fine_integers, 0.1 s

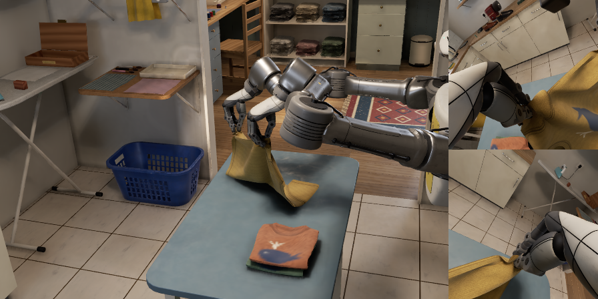R 758 -93 1004, 0 0 -100, 99 -13 0, 0, tips 17 40 135, 26 54 136, 7 55 136, -11 51 132. L 614 88 1048, 0 0 -100, -91 -41 0, 0, tips 17 -40 135, 26 -53 135, 4 -53 135, -11 -51 131. Base. Camera 219 1484 1703, 32 -85 -42, -94 -32 -5
75819,-9260,100356,23622,20697,-43,0,1670,3989,13511,2579,5375,13562,667,5512,13622,-1108,5148,13161,61435,8817,104827,26401,-16999,-53,0,1682,-4032,13457,2571,-5334,13549,366,-5298,13470,-1107,-5104,13065,0,0,0

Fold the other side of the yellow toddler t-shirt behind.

75684,-10020,101035,23877,20394,-9,0,2251,8013,11442,1879,3150,12420,593,4305,12920,-1109,5216,13157,61734,8470,105982,26180,-17293,-14,0,2146,-7866,11512,1907,-3090,12403,515,-4338,12944,-1105,-5146,13080,5,-1,0
